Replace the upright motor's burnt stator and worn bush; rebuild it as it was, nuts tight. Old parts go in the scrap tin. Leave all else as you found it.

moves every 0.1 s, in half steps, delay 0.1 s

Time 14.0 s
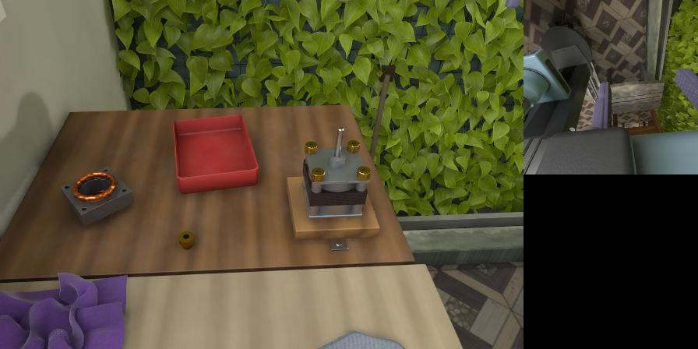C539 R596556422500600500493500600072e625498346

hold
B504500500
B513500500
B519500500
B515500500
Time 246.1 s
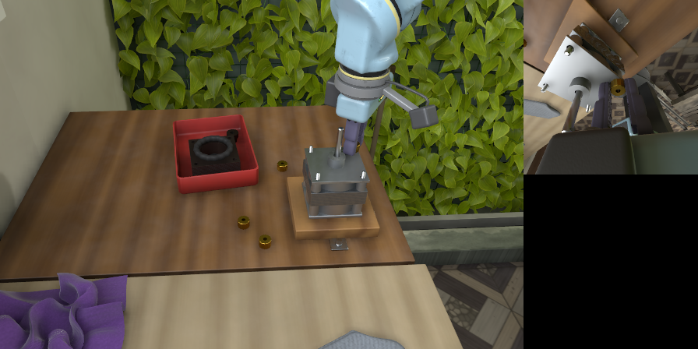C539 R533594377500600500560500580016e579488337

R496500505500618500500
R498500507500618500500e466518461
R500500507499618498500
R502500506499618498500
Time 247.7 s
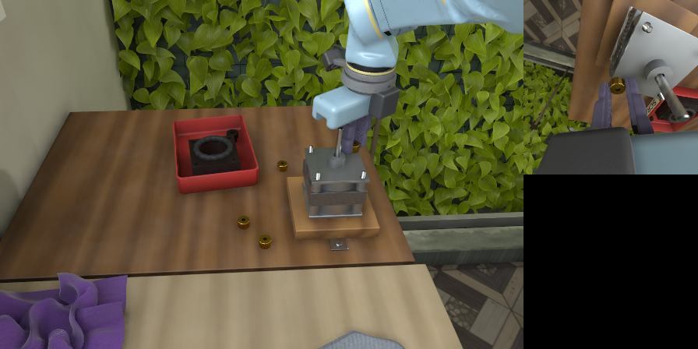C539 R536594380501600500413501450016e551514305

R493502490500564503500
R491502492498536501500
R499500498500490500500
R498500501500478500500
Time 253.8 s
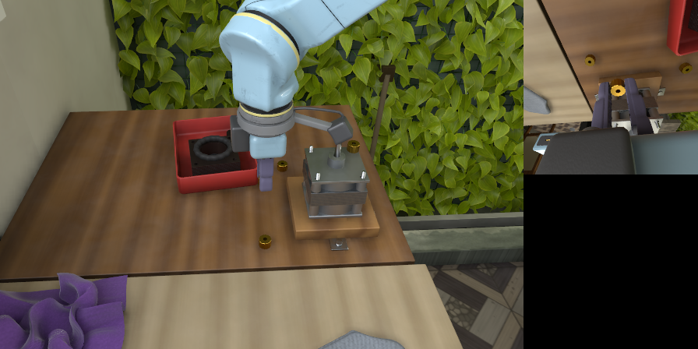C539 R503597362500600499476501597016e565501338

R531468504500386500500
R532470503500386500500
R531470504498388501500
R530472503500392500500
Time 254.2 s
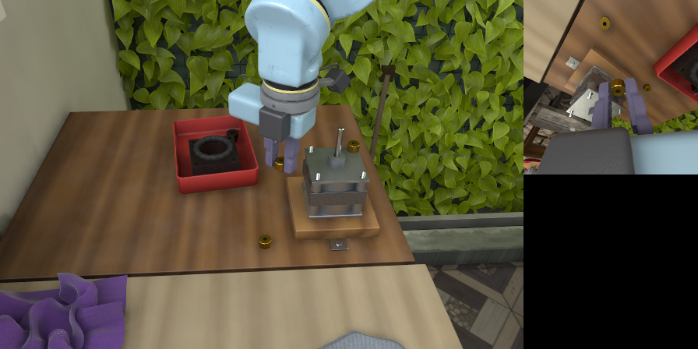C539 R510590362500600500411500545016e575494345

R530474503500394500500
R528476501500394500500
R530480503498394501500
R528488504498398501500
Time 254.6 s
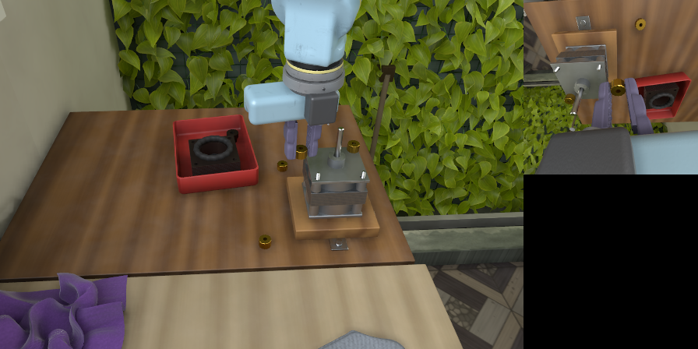C539 R516584363500600500406500467016e584490350

R522504503500416500500
R516518501500440500500
R508526501500466500500
R504526499
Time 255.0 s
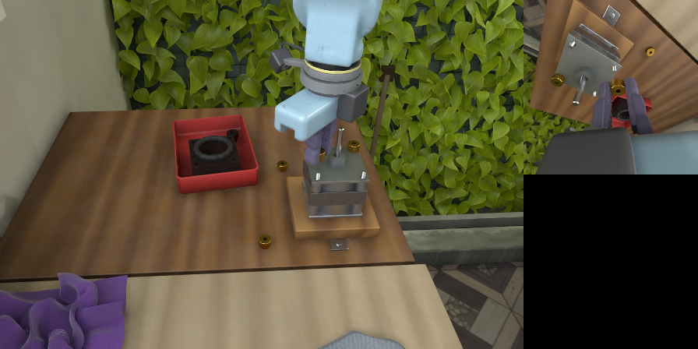C539 R521586363499600500438500422016e589489355

R500518500
R500510500
R500504500500500500500
R500500500
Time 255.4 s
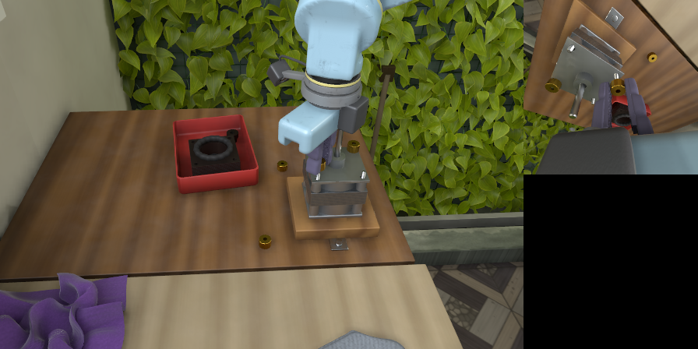C539 R521589363500600500439500420016e588491357

hold
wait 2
R500502500
R501502502
R501506502502502499500
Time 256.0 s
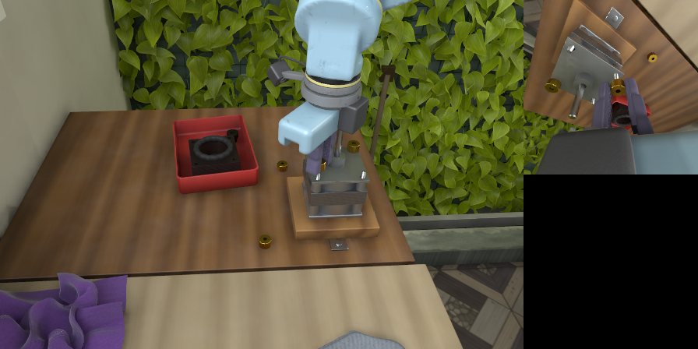C539 R521589363500600500440500420016e588491357

R500510500
R499512498500500500500
R500510500
R500510500
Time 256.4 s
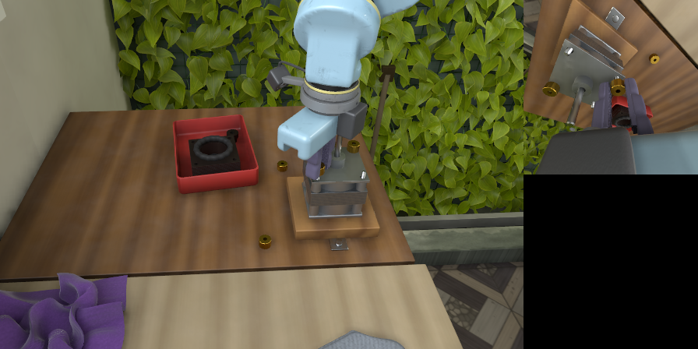C539 R521591364500600500439500421016e587492357

R500512500
hold
R500502500
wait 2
R502502499500522500500
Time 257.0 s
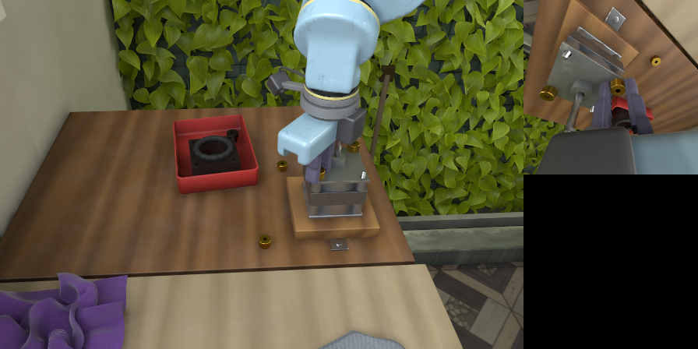C539 R521593364500600500439500421016e586493357

R502502496497548500500
R504502495497576500500
R502502493500598500500
R501502492502610499500
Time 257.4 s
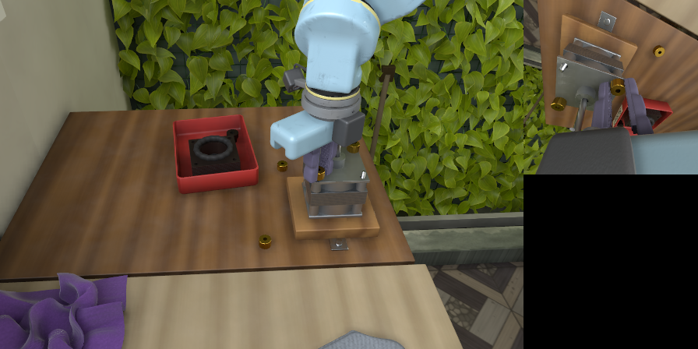C539 R521593363500600499416499445016e585492355

R501502492502612499500
R500502490500614500500
R498502491499616498500e481494454
R496502491499618498500e478496454
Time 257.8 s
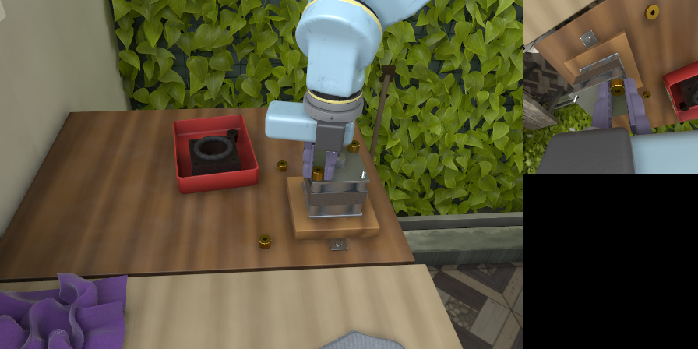C539 R522593361499600499403500526015e583489347

R494502492500618497500
R492502493500618497500
R494502495499618498500
R492502496500618500500
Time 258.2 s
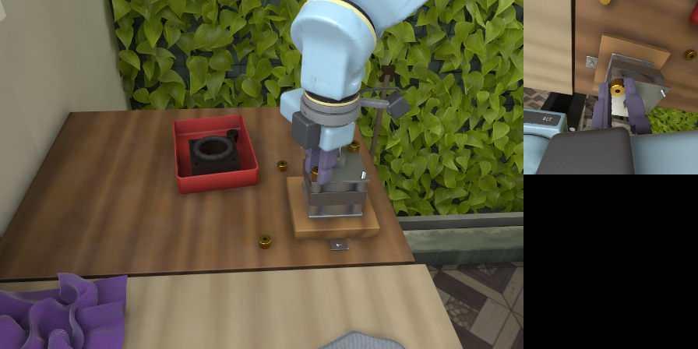C539 R520593360500600500459500591015e578489337

R492502499499616498500
R492502499499618498500
R491502502499618498500
R492502503499616498500
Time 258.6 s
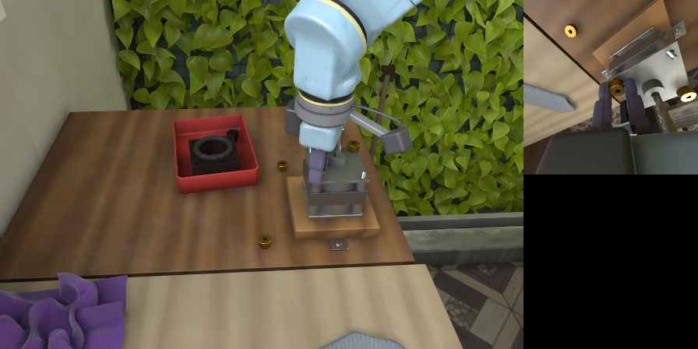C539 R519593360500600500545500589015e574490329

R494502505499618498500
R496502505499616498500
R498502507500618500500
R498502507500618500500
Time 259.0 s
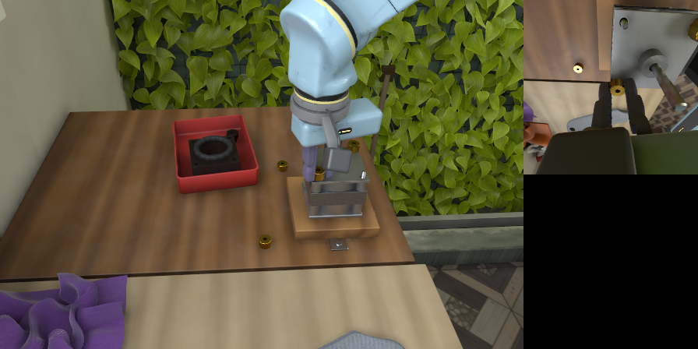C539 R518593361500600500597500522015e569493322

R500502507499616498500
R502502506499618498500
R504502505500618500500
R505502504500618500500
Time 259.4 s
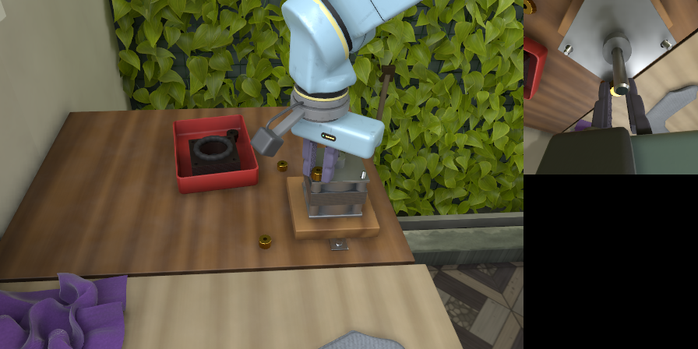C539 R518593363500600499579499439015e564497314

R507500502500618500500
R507500502500618500500
R507498500499618498500
R506498498499616498500
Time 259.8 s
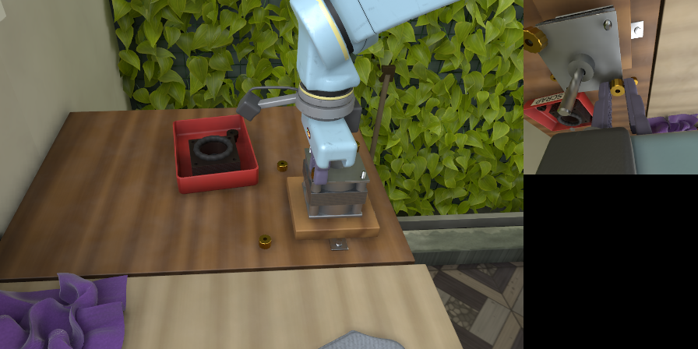C539 R520594364500600499501499400015e559503304

R508496497500616500500
R505494496502596499500
R503492498502568499500
R502492499500536500500
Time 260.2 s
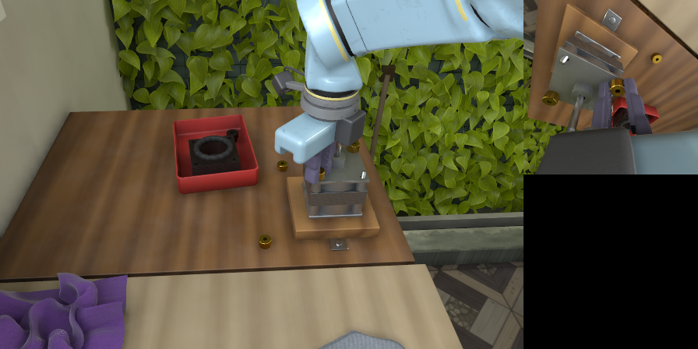C539 R521594363500600499428500431015e553512295

hold
R500492500501502502500
hold
R500492500498500501510
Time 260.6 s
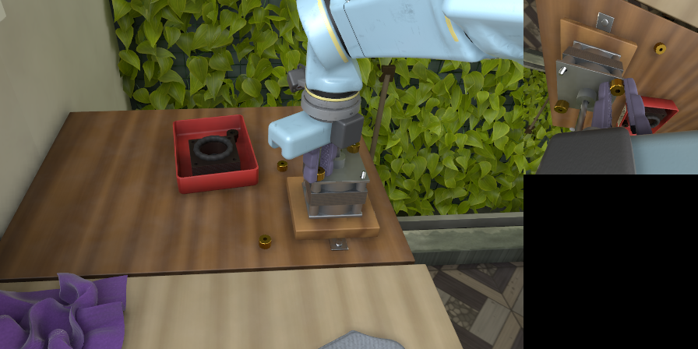C539 R521594363500600500417500444015e552515293

hold
R501494502500498500500
R502502503500476500500
R502502506500448500500
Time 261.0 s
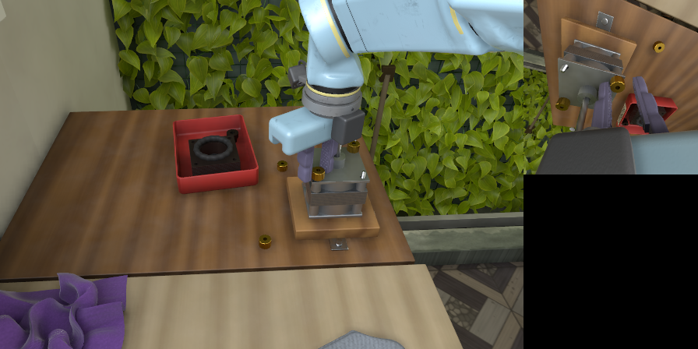C539 R521592363500600499418500443025e553514294

R499500508500418500500
R492502506500396500500
R489502506500386500500
R488500501500384500500
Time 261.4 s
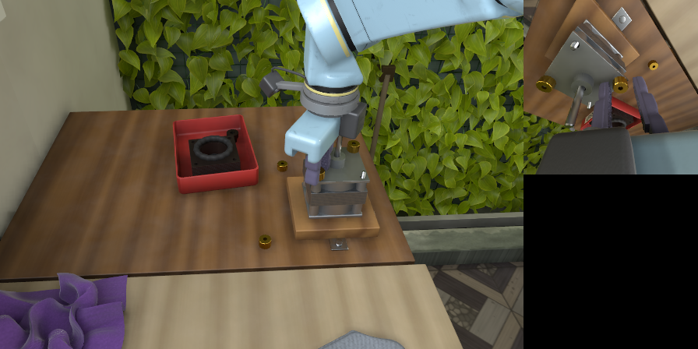C539 R521593365500600500462500408025e556507300

R486500498498382501500
R488500497498382501500
R491500494500382500500
R491500492500384500500
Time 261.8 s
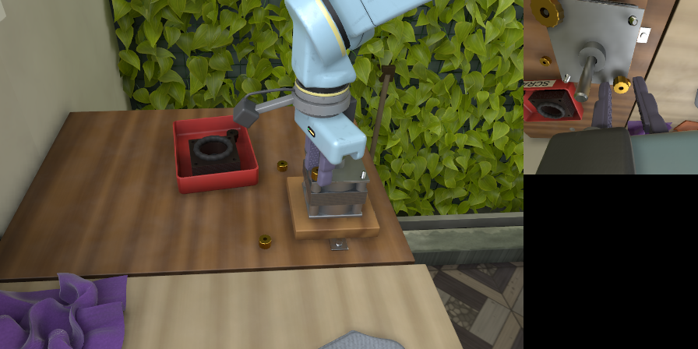C539 R518593365500600499547499412025e562500310

R493500490500382500500
R494500489500384500500
R498500487498384501500
R500500487498384501500
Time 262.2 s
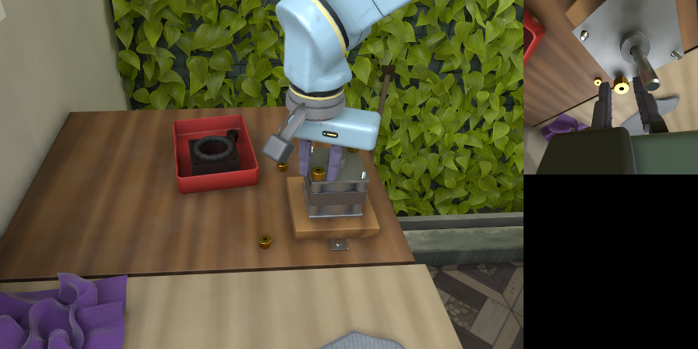C539 R517593362500600500598500481025e566495318

R504500489500384500500
R506500488501384502500
R508500491501382502500
R511500492500382500500
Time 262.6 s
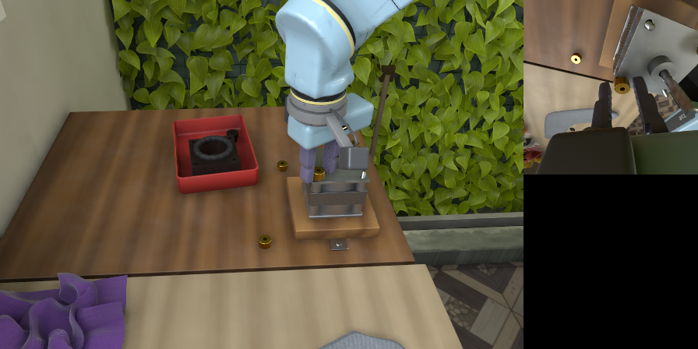C539 R517593360500600500577500564025e572491326

R512500496500384500500
R513500498500384500500
R513500500500382500500
R512500503498382501500
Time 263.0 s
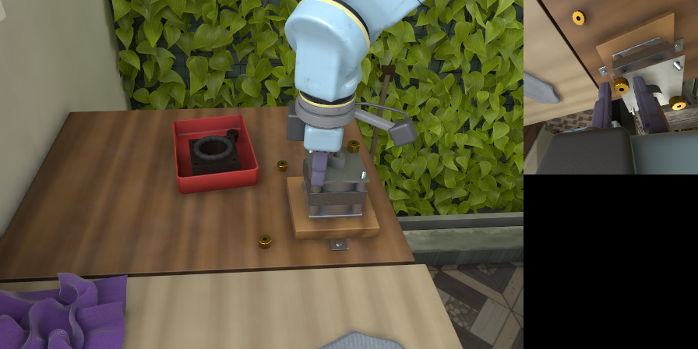C539 R520593359500600500499500600025e577489334

R510502507498382501500
R510500507500384500500
R507500510500384500500
R506500511498384501500e515504534
